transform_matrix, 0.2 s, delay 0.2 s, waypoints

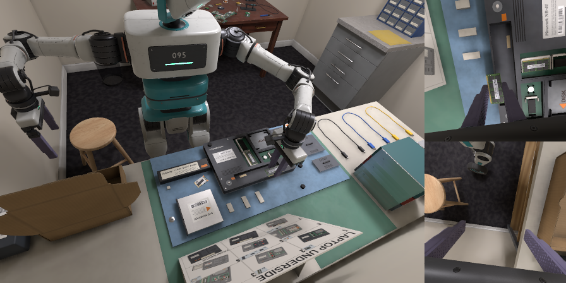R 230 -480 977, 0 0 -100, 100 9 0, 128. L 520 288 950, 2 1 -100, -99 -11 -2, 29. Base. Camera 850 -126 1631, -58 25 -77, 28 95 9
right matrix: -0.092 0.996 0.004 0.230 0.996 0.092 0.002 -0.480 0.002 0.004 -1.000 0.977; gripper: 0.128
left matrix: 0.110 -0.994 0.017 0.520 -0.994 -0.110 0.007 0.288 -0.005 -0.017 -1.000 0.950; gripper: 0.029
base: 0.000 0.000 0.000

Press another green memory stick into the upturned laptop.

right matrix: -0.101 0.995 0.005 0.230 0.995 0.101 -0.001 -0.480 -0.002 0.004 -1.000 0.977
left matrix: -0.580 -0.815 0.004 0.449 -0.815 0.579 -0.002 0.268 0.000 -0.005 -1.000 0.952; gripper: 0.024
